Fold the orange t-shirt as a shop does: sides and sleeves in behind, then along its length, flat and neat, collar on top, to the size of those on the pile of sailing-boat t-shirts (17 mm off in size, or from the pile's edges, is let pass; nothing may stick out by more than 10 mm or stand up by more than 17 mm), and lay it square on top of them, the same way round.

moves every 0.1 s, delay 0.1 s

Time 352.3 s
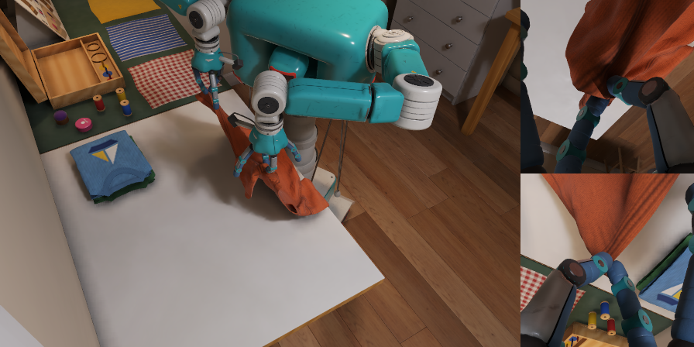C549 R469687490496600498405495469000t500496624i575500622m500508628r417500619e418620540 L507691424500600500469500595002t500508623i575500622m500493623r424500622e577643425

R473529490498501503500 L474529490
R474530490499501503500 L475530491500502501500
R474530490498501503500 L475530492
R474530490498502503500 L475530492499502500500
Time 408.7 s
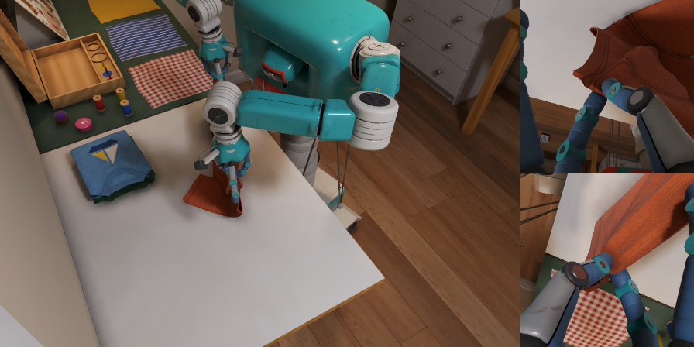C549 R475695515514599502402514486000t500497625i575500622m500511626r417500619e421621566 L488695421507600502400507493000t500504625i576500622m500490625r425500622e556644413

hold
hold
hold
hold
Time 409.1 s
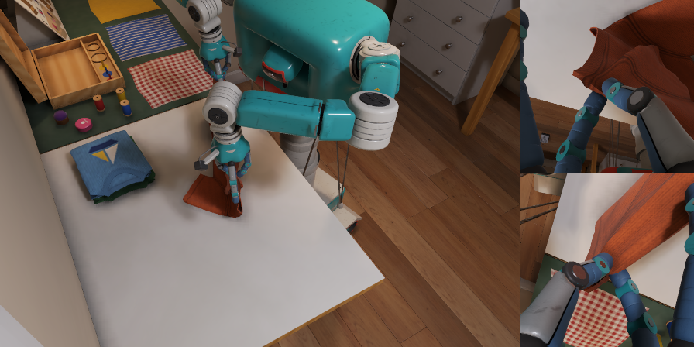C549 R475695515514599502402514486000t500497625i575500622m500511626r417500619e421621566 L488695421507600502400507493000t500504625i576500622m500490625r425500622e556644413

hold
hold
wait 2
R504505501500500499500e501500496 L504506501500500499500e502499500
R506513501501500498500e499504493 L507514502
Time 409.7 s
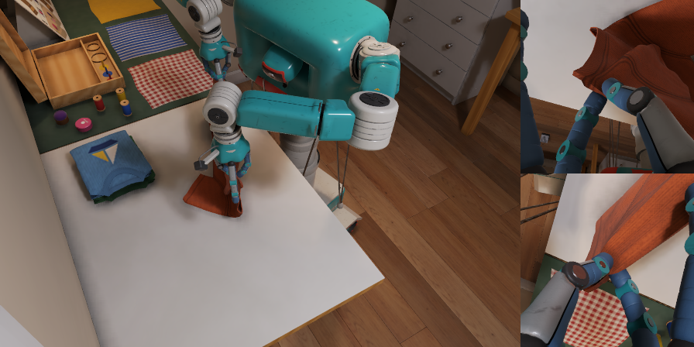C549 R475695515514599502402514486000t500497625i575500622m500511626r417500619e421621566 L488695421507600502400507493000t500504625i576500622m500490625r425500622e556644413

R500519500501500497500e495511495 L502519501500500498500
R491522500500500496500e490517500 L493522499
R484523499500500496500 L485522499
R482522498 L482520499
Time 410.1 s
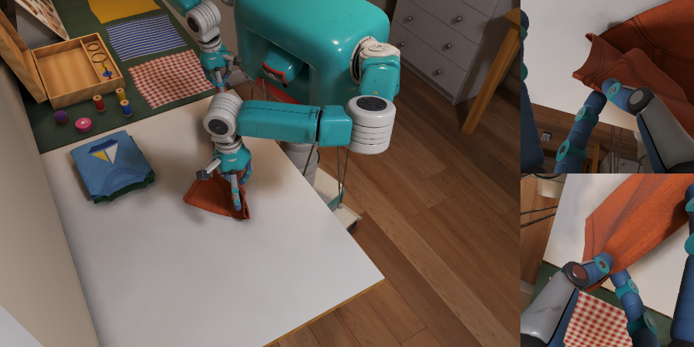C549 R475703515518598503403518486000t500497625i575500622m500511626r417500619e419625564 L488703421509600502401509493000t500504625i576500622m500490625r425500622e554647412

R482521498500500499500 L482520498500500501500
R481520498 L481519498
R480520498 L480520498500500502500
R479519497 L480519498500500503500
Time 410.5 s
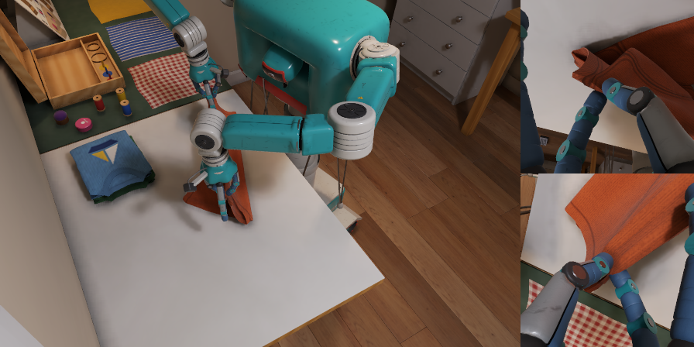C549 R467713514521598503403521486000t500497625i575500622m500511626r417500619e414633566 L480713420509600502401509493000t500504625i576500622m500490625r425500622e546652414

R479518497 L480518498499500503500
R480518498500500500500 L480518498499500502500
R481517498 L481516499500500502500
R483515498 L483515498500500503500
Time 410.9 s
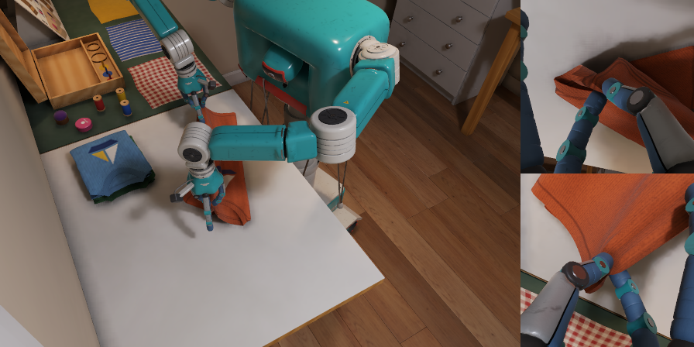C549 R457721512521598503403521486000t500497625i575500622m500511626r417500619e411639568 L470721419506600501400506493000t500504625i576500622m500490625r425500622e539658417

R484513498 L484514498499500503500
R483514498 L484514499499500503500
R481517498e497510501 L483517499
R482517498e498510499 L484518498500500502500
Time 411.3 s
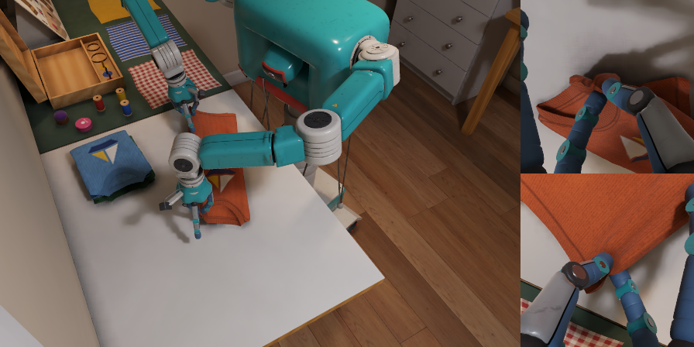C549 R450729511521598503403521486000t500497625i575500622m500511626r417500619e409644569 L463728418502600501400502493000t500504625i576500622m500490625r425500622e533663421

R489511499e499508498 L490511499500500502500
L496502500
hold
hold
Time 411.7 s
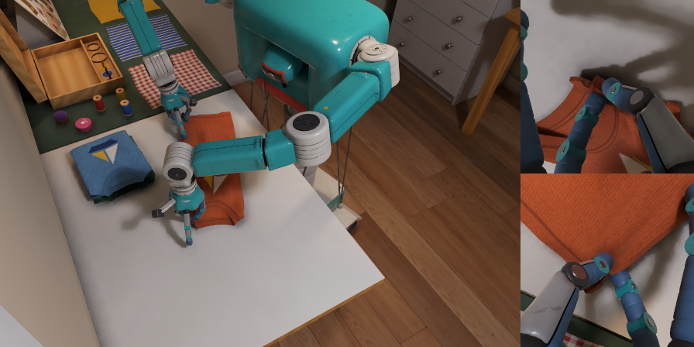C549 R444734510521598503403521486000t500497625i575500622m500511626r417500619e409647569 L458734417500600501400500493000t500504625i576500622m500490625r425500622e529667424

hold
hold
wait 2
R499504500 L498503500499500501500
R497509500t500512493m500481489r498500498 L495507500499500502500t500488493
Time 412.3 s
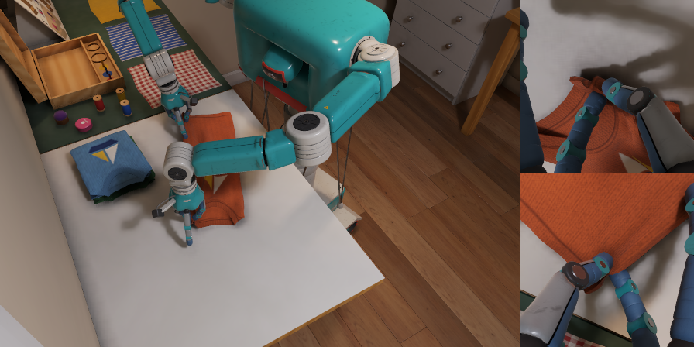C549 R444734510521598503403521486000t500497625i575500622m500511626r417500619e409647569 L458734418500600501400500493000t500504625i576500622m500490625r425500622e529667424

R496507500t500507495i505500497m500485491r496500497 L495506500500500502500t500493495i505500498m500512493r494500497
R497501500t500502497i514500492m500490494r494500496 L496501500500500502500t500498497i513500493m500507496r487500493
R497499500500500501500t500490499i514500491m500503497r488500491 L497499500500500502500t500511498i515500491m500495498r480500487
R497499500t500494499i511500493m500497497r489500492 L497499500500500502500t500505499m500501499
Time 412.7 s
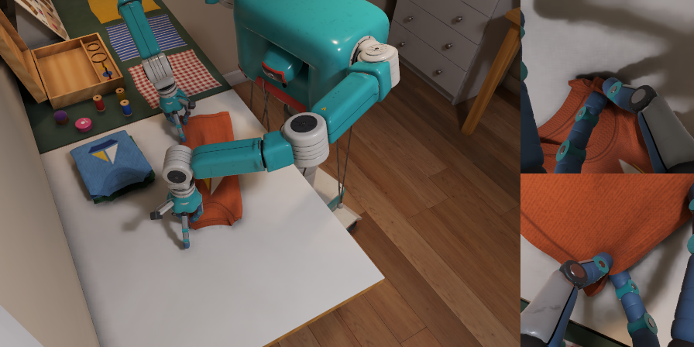C549 R443737510521598503403521486000t500497624i580500620m500510626r417500619e408649568 L456736417497600500400497493001t500505625i580500620m500491624r420500620e528669424

R497499500t500489499i511500492m500506498r493500495 L496499500499500502500t500512498i509500493m500492499
R497499500t500496499i507500494m500502499 L497498500499500502500t500504500i507500494m500496500
R497499500500500501500t500490500i505500496m500511500r496500497 L497498500t500511500m500488500r498500498
R497499500t500485500m500517500r496500496 L496498500500500502500t500514500m500484500
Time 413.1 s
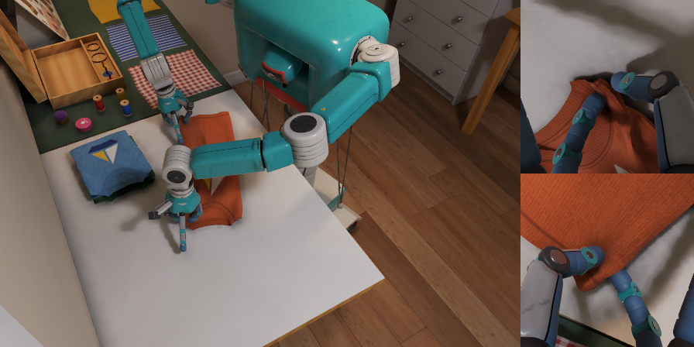C549 R441737510520598503403520486012t500487623i595500610m500512623r408500612e408649569 L454736417494600499400494493015t500515623i593500611m500487623r405500610e527669425

R495498500500500501500i503500497m500516501r497500497 L494498500500500503500
R492497500i503500497r498500498 L493498499500500503500m500491500
R491497499499500501500r498500498 L492497500499500503500
R491496499499500502500m500502500r498500498 L492495500499500504500
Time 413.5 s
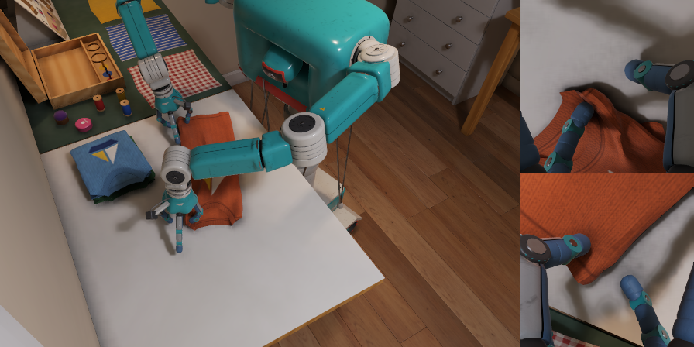C549 R439737510519598503403519486039t500473623i594500610m500526623r406500611e408649569 L452736417491600499401491493040t500527623i596500609m500474623r404500609e526670426

R491489499500500503500i502500498 L490489499499500505500
R490481499500500504500t500497500m500503500 L490482498499500506500t500502500m500497500
R494473500499500505500r498500498 L494474499499500505500
R500468501499500505500t500496500m500504500e505478506 L499468500500500504500t500505500m500495500
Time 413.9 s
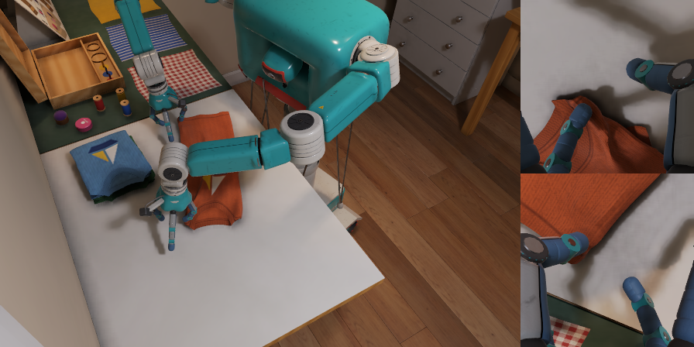C549 R435734509515599502402516486044t500472623i594500611m500529623r407500612e408646571 L447733416485599498401485494044t500529623i596500608m500472623r404500608e526668426

R503465500499500505500t500497500m500503500r498500498e506477505 L502465501500500503500
R503467501500500504500r496500496e506481505 L503468501500500502500
R501480501500500502500 L501479501
Rt500499500m500501500
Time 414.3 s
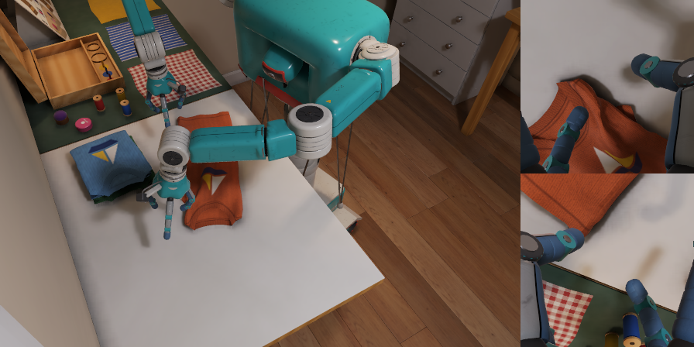C549 R434720509508600501401508486052t500467623i594500611m500532623r408500613e411637573 L446720416480598498402479494053t500533623i596500608m500467623r404500608e529661423

hold
hold
R501498501
hold
R502498497500497500500 L507498504500496500500
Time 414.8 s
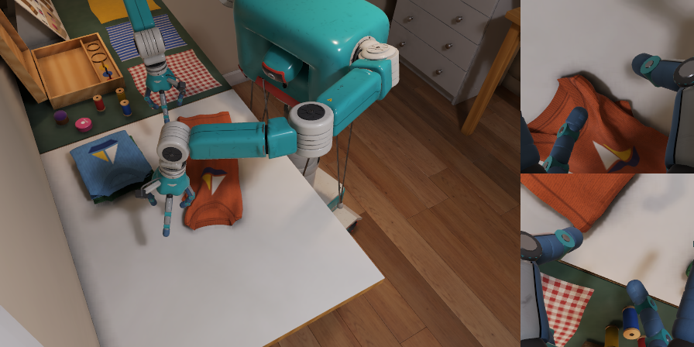C549 R434717509507600501401507486054t500466623i594500611m500533623r408500612e411637574 L446717416479598498402479494054t500534623i596500608m500466623r404500608e529660423

R503497492500492500500 L519496512501488500500
R504495488499489500500 L527494517502483500500
R504495486499489500500 L529493518503482499500
R504495486499488500500 L529494519503482499500
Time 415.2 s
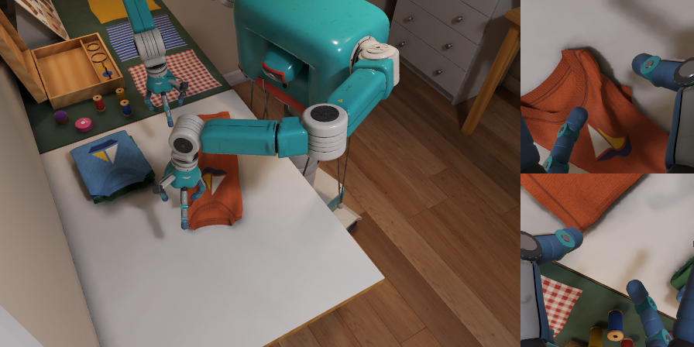C549 R435716505507600501404507474054t500466623i594500611m500534623r408500612e411637571 L455716421480598496405480476054t500534623i596500608m500466623r404500608e536658419

R504495487499488500500 L529495518503483499500
R504495487499488500500 L529494518503482499500
R505495487499488500500 L529494519502482499500e519486494
R504496487499488500500 L528494519502482499500e517488495
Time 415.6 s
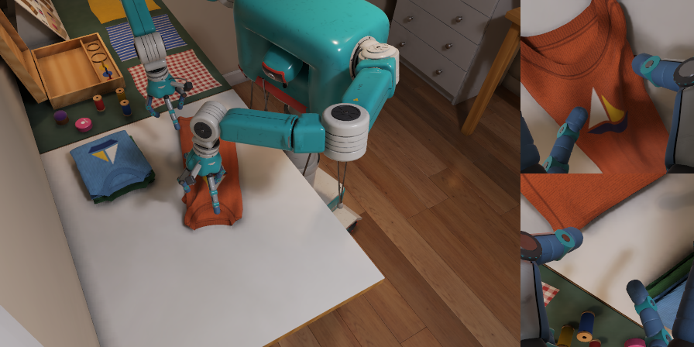C549 R436715500507600501409507459054t500466623i594500611m500534623r408500612e412638566 L465714428482598495413482454054t500534623i596500608m500466623r404500608e545654415

R504496487499488500500 L528494519503482499500e518490495
R504495487499488500500 L529495518503482499500
R504495487500488500500 L529494518503482499500
R505496486500488500500 L526495519503482499500
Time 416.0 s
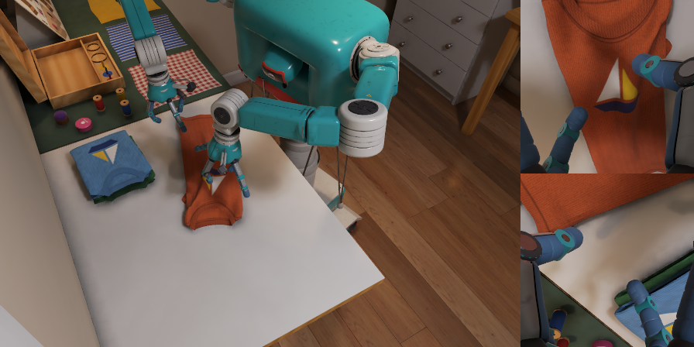C549 R438713493507600501419507441054t500466623i594500611m500534623r408500612e413639560 L479712437484599494431485429054t500534623i596500608m500466623r404500608e552649413

R507498484499487500500 L522499521503483500500
R508499483499486500500 L519501523503484500500
R508500483499486500500e507503483 L518501523502484499500
R508500483499486500500e508502483 L518501522502484499500
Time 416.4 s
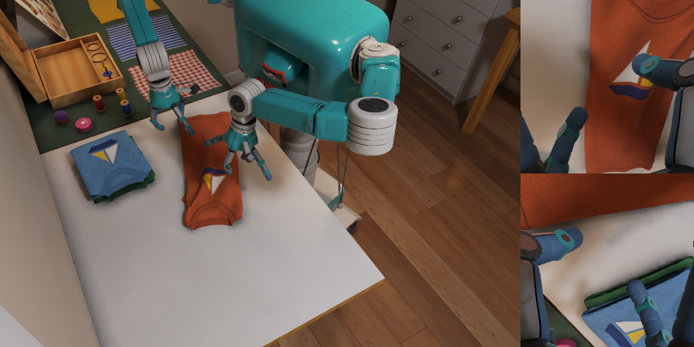C549 R441713486507600502433506426054t500466623i594500611m500534623r408500612e416641553 L489712446486599495451488414054t500534623i596500608m500466623r404500608e556647412

R508499483499487500500 L518502523503484499500
R508499482499487500500 L519502523503484499500
R508500482499486500500 L519501523502484499500
R508500483499486500500 L518501523502484500500
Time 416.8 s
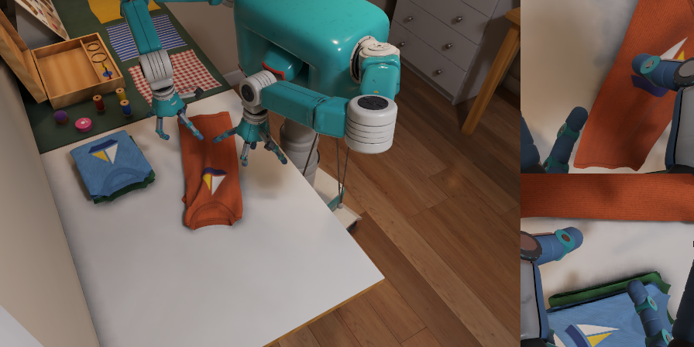C549 R444714478507600502449505414054t500466623i594500611m500534623r408500612e419643546 L497714455489599495473492404054t500534623i596500608m500466623r404500608e556646412

R508500483499486500500 L518501523503484500500
R508499483499486500500 L519501522503483499500
R508500483499486500500 L519502522503483499500e493496504
R509500483499487500500 L516502520502487500500
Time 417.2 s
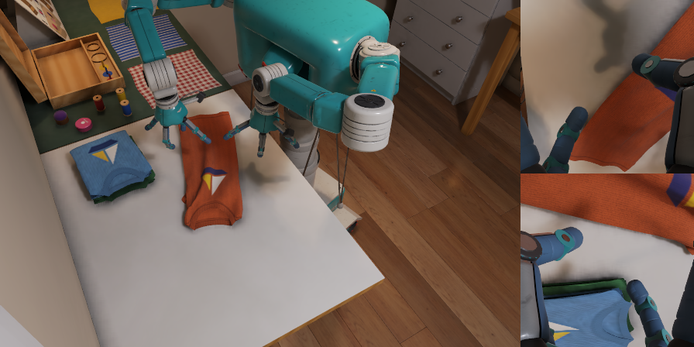C549 R447714470507600502469504405054t500466623i594500611m500534623r408500612e423646539 L505715465491599496497496400054t500534623i596500608m500466623r404500608e554645413

R511500484499487500500 L512501515501492500500
R513500484499486500500 L510501510501495500500
R513501484499486500500 L509502509501496500500
R514500483499486500500 L508502509501497499500
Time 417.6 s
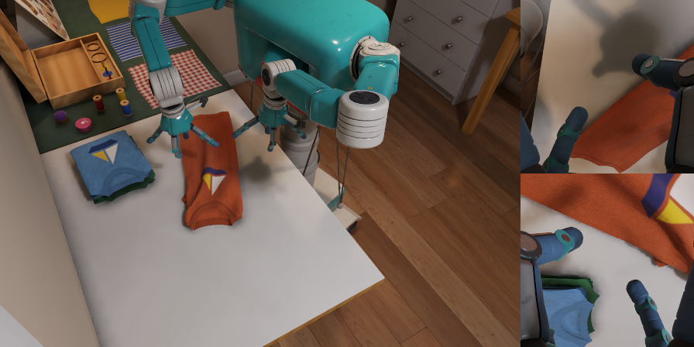C549 R452715463507600503489503401054t500466623i594500611m500534623r408500612e428649532 L510716471491600497509498400054t500534623i596500608m500466623r404500608e552644414

R514500484499487500500 L508502510500497499500
R519500484499488500500e519503483 L507501508500497500500
R529501483499488500500e524502481 L504500504
R528500486500491500500
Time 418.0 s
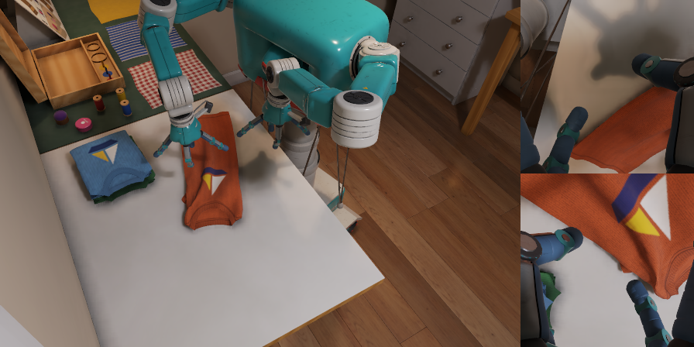C549 R458716457507600503506502400054t500466623i594500611m500534623r408500612e435651525 L512717474492600497513498401054t500534623i596500608m500466623r404500608e549645415

R515499494
R503499499
hold
hold
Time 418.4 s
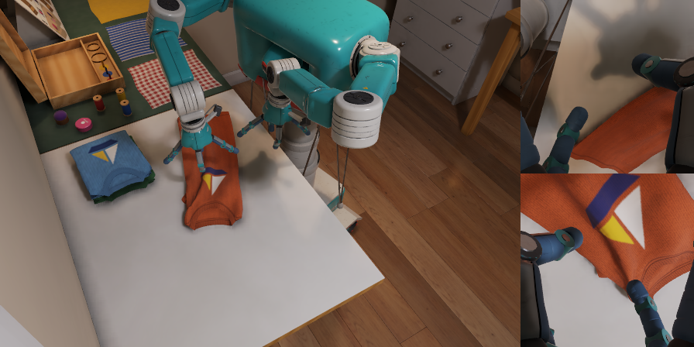C549 R465716453506600503514502401054t500466623i594500611m500534623r408500612e441652520 L512717474492600497514498401054t500534623i596500608m500466623r404500608e549645415

B502500495
B508500483
R499499501 B516499464
B523498448
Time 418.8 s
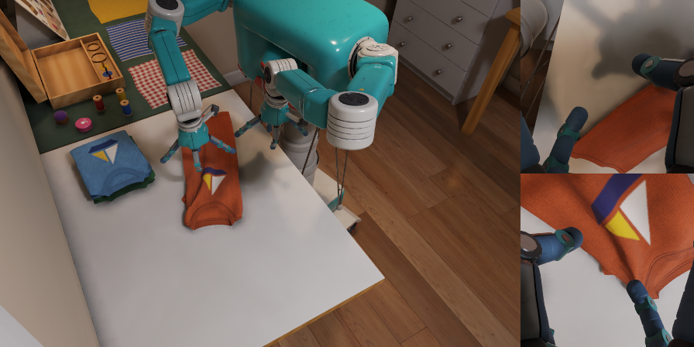C549 R463716453506600503512502401054t500466623i594500611m500534623r408500612e439652521 L511717474491600497512498401054t500534623i596500608m500466623r404500608e546645413

B528497440
B528496443
R501498501 L500499501 B526493455
L500499501 B521491476
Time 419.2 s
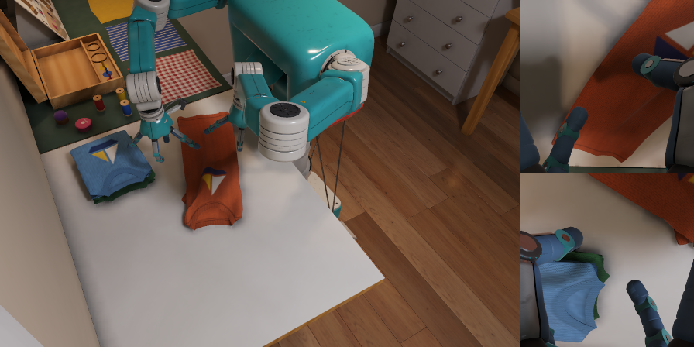C549 R435716463507600501490502401054t500466623i594500611m500534623r408500612e429652533 L487717472491600499490498401054t500534623i596500608m500466623r404500608e513645406

R501499500 B512489497
R503498499 L503498499
R506496500
hold
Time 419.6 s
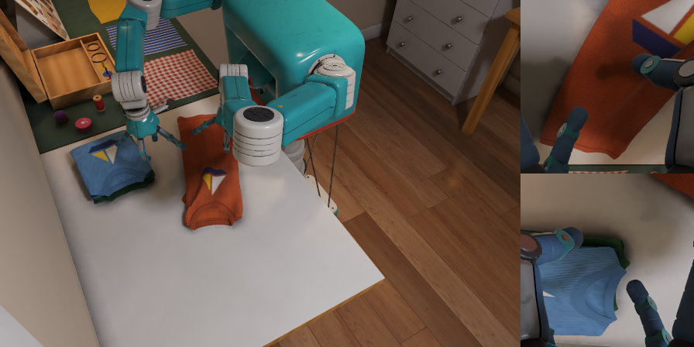C549 R430716463507600501488502401054t500466623i594500611m500534623r408500612e424652535 L482717471491600499487498401054t500534623i596500608m500466623r404500608e501645404

hold
hold
hold
hold
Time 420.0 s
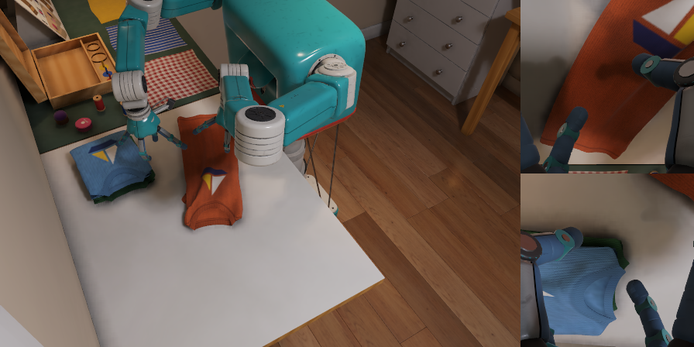C549 R430716463507600501487502401054t500466623i594500611m500534623r408500612e424652534 L482717471491600499487498401054t500534623i596500608m500466623r404500608e502645404

hold
hold
hold
R514505503 L501505501 B500500500
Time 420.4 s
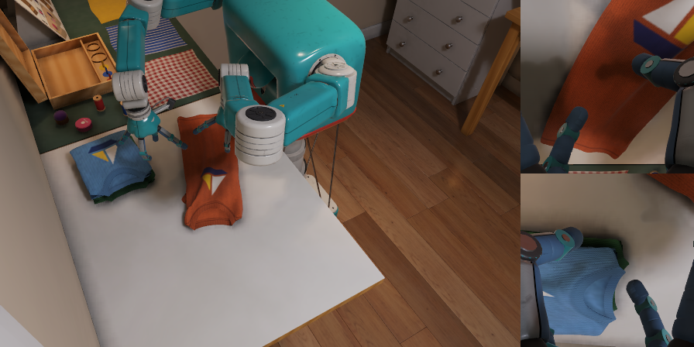C549 R430716463507600501487502401054t500466623i594500611m500534623r408500612e425652534 L482717471491600499487498401054t500534623i596500608m500466623r404500608e502645404

R527513505500499500500 L502511501500499500500
R532516507 L503514502
R532516507 L502513502500499500500
R532516507500499500500 L502513502
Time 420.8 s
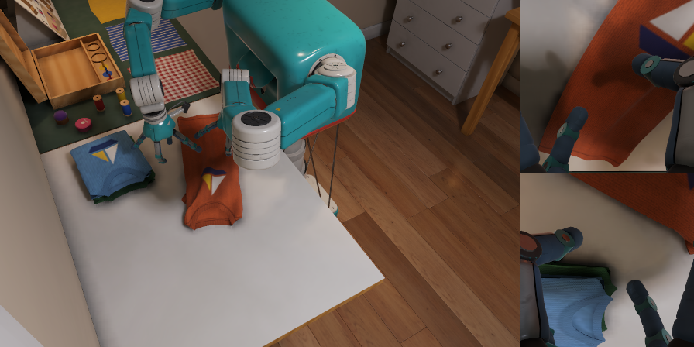C549 R439721464507600501488502401054t500466623i594500611m500534623r408500612e424653535 L482721471491600499488498401054t500534623i596500608m500466623r404500608e500648404

R530517506e504503495 L502515501
R521526504 L501525501
R511533503500501500500 L500532501
R504526502 L500525500
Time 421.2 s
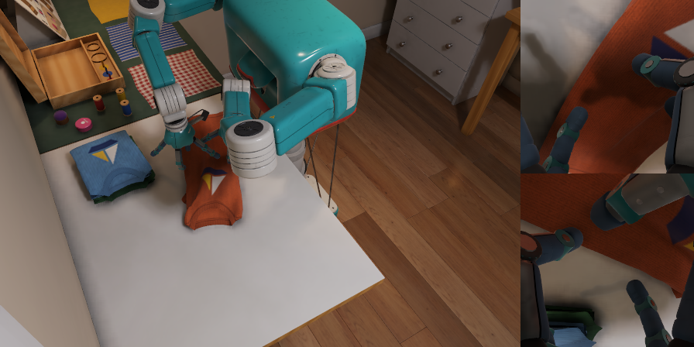C549 R451732467507600502489502401054t500466623i594500611m500534623r408500612e425656533 L483732471491600499489498401054t500534623i596500608m500466623r404500608e498655404

R501512501 L500512500
R500505500 L501505501
R501504500 L501504501
R500502500 L500502500
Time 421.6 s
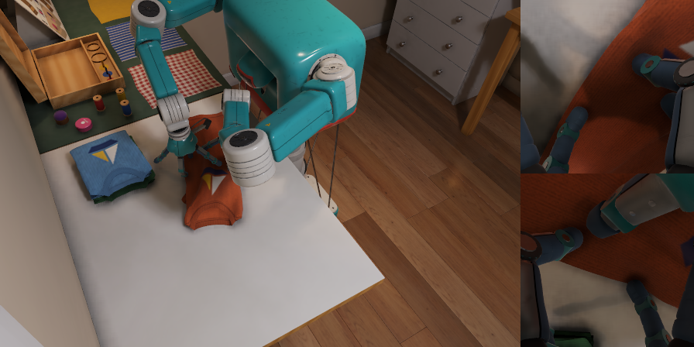C549 R452738467507600501488502401054t500466623i594500611m500534623r408500612e426661532 L482738472491600499489498401054t500534623i596500608m500466623r404500608e497662405

hold
R501499501
hold
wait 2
Lm500500501
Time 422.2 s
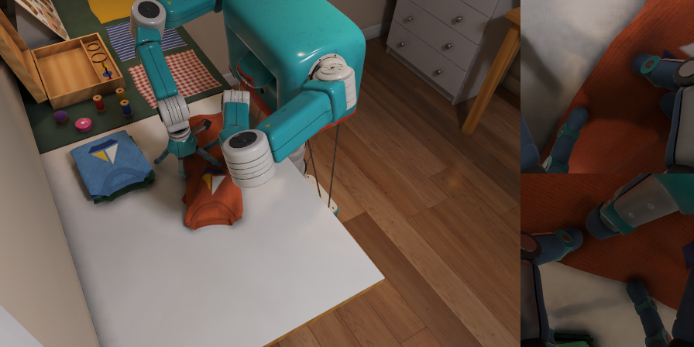C549 R452739467507600501488502401054t500466623i594500611m500533623r408500612e426661532 L482738471491600499489498401054t500534623i596500608m500466623r404500608e497662405

hold
Rt500500501m500501500
hold
R501497500499499500500
R501493500499498500500 Lm500499500
R502493500500497500500
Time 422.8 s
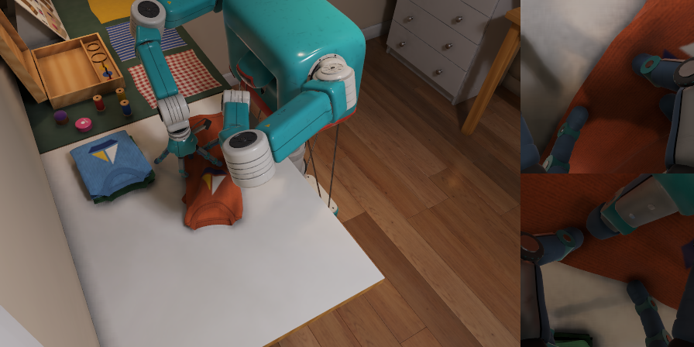C549 R452738467507600501489502401054t500466624i594500611m500534623r408500612e426661532 L482738471491600499489498401054t500534623i596500608m500467624r404500608e497662405

R503497500500495500500
R503501500500495500500t500500499
R502502501 L500500500
R500503501
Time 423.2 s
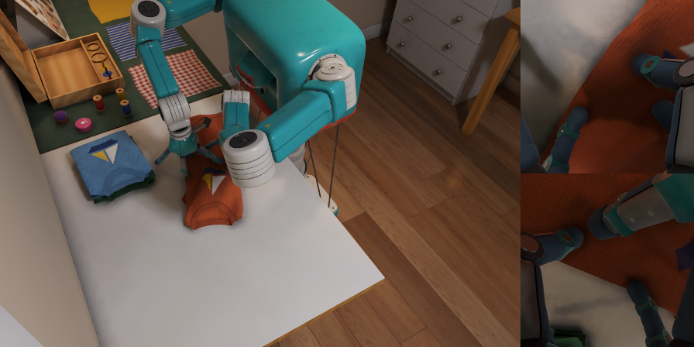C549 R453738467507600501495502400055t500466623i594500611m500534623r408500612e426661532 L482738471491600499489498401054t500534623i596500608m500466623r404500608e497662404

R500503500 L501500500
R501502500
Rm500499500
Lt500500501
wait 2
Rt500504500m500495500 Lt500495500m500505500
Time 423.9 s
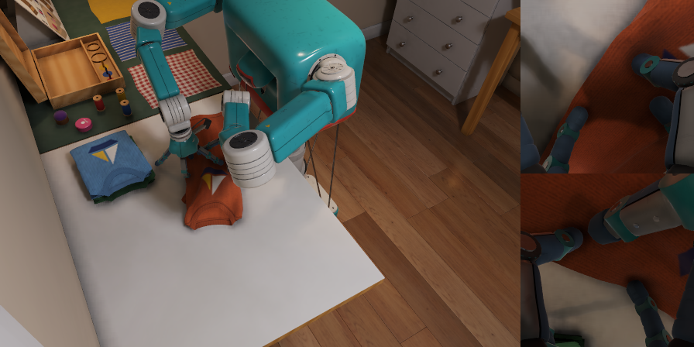C549 R453739467507600501495502400054t500466623i594500611m500534623r408500612e426662532 L482738471491600499489498401054t500534623i596500608m500466623r404500608e497662404

Lt500494500
Rt500504500 Lt500494500m500505500
Rt500504500m500495500 Lt500494500m500505500
Rt500504500 Lt500494500m500505500
Rt500504500m500496500 Lt500494500m500505500
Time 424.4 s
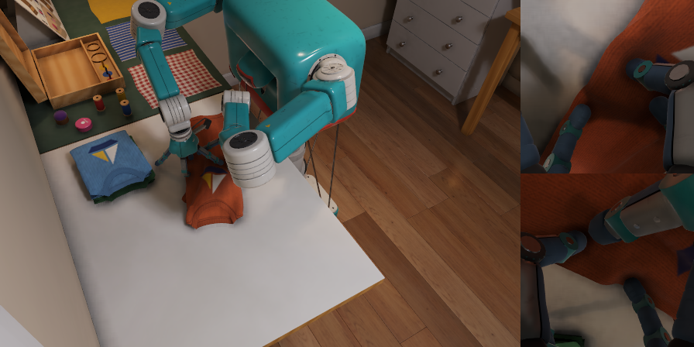C549 R453739467507600501495502400046t500470623i594500611m500529623r408500612e426662532 L482739471491600499489498401044t500528624i596500608m500471623r404500608e497662404

Rt500504500m500496500 Lt500494500m500505500
Rt500504500m500496500 Lt500494500m500505500
Rt500504500m500496500 Lt500494499m500505500
Rt500504500m500496500 Lt500494499m500505500
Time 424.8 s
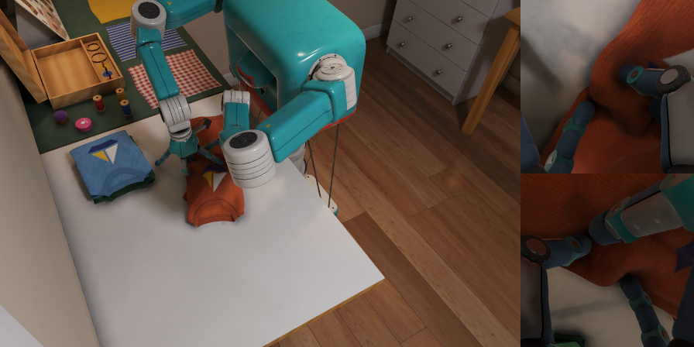C549 R453739467507600501495502400038t500474623i594500611m500525623r408500612e426662532 L482739471491600499489498401033t500522624i596500608m500475623r404500608e497662404

Rt500504500m500496500 Lt500494500m500505500
Rt500504500m500496500 Lm500505500
Rt500504500m500496500 Lt500495500m500505500
Rt500504500m500496500 Lt500494500m500505500
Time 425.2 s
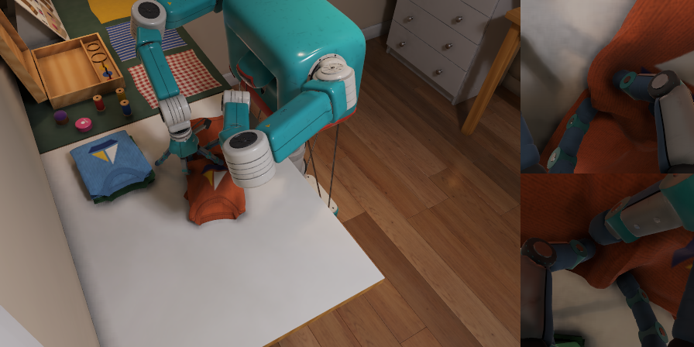C549 R453739467507600501495502400029t500478623i594500611m500521623r408500612e426662532 L482739471491600499489498401022t500515623i596500608m500480623r404500608e497662404

Rt500504500m500496500 Lt500494500m500505500
Rm500496500 Lt500494500m500505500
Rt500504500m500496500 Lt500494500m500506500
Rm500496500 Lt500493499m500506499
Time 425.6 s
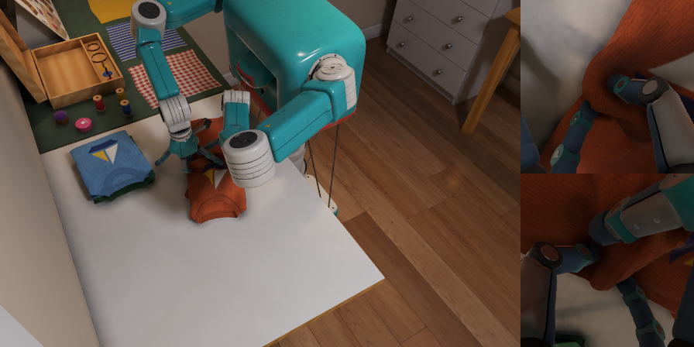C549 R453739467507600501495502400020t500484622i594500610m500516623r408500612e426662532 L482738471491600499489498401011t500509624i596500608m500485624r404500608e497662404

Rt500503501m500495500 Lt500493499m500507499
Rt500503501m500495500 Lt500498499m500505499
Rt500504500m500495500 Lt500493496i499500501m500509496r501500501
Rt500505500m500495500 Lt500489494i496500503m500514493r504500503
